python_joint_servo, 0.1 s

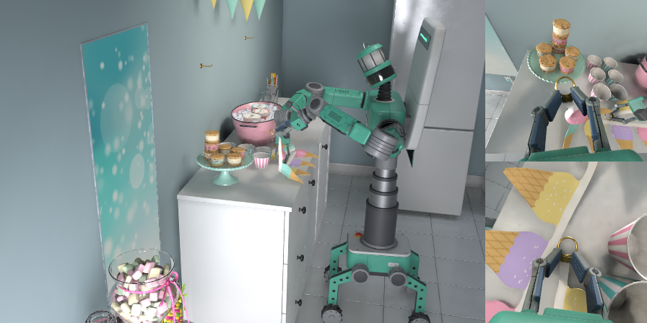R joints 98 2 79 76 112 59 -28, 509 130 15, -4 42 -91, 99 10 0, 18. L joints 152 75 51 127 77 58 70, 508 378 245, 80 -14 -58, 6 -95 31, 18. Torso joints 219. Base. Camera 287 2689 1016, 15 -92 -36, -99 -16 0
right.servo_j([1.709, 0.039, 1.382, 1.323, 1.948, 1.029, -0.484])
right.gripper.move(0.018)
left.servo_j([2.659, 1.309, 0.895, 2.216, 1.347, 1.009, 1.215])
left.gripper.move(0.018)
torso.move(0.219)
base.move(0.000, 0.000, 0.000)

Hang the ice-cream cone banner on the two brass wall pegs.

right.servo_j([1.707, 0.038, 1.381, 1.323, 1.949, 1.029, -0.484])
right.gripper.move(0.015)
left.servo_j([2.659, 1.306, 0.896, 2.217, 1.340, 1.010, 1.224])
left.gripper.move(0.014)
